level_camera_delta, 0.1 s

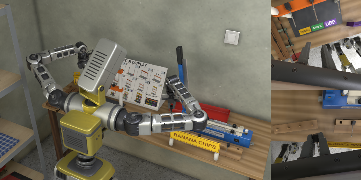R 210 1066 1477, 6 97 25, 98 0 -22, 15. L -305 1020 1748, 11 99 7, 53 0 -85, 27. Base. Camera 1294, 0 54 84, 100 0 0

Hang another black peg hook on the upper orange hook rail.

R499500500500500500485 L500500500 B500500561
